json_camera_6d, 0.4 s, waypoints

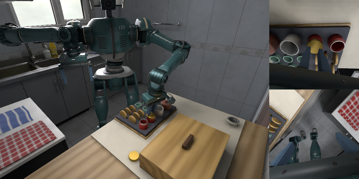R -269 -48 699, 2 88 48, -97 13 -18, 110. L 82 109 725, -8 78 62, -84 28 -47, 20. Base. Camera 534, -3 -88 -48
{"right": {"position": [-0.269, -0.048, 0.699], "rotation": [0.221, 0.463, -0.858, -0.975, 0.126, -0.183], "gripper": 0.110}, "left": {"position": [0.082, 0.109, 0.725], "rotation": [0.541, 0.556, -0.630, -0.837, 0.283, -0.469], "gripper": 0.020}, "base": [0.000, 0.000, 0.000]}

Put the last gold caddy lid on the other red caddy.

{"right": {"position": [-0.269, -0.048, 0.699], "rotation": [0.222, 0.464, -0.858, -0.975, 0.126, -0.184], "gripper": 0.110}, "left": {"position": [0.082, 0.057, 0.692], "rotation": [0.548, 0.396, -0.737, -0.836, 0.281, -0.471], "gripper": 0.020}, "base": [0.000, 0.000, 0.000]}
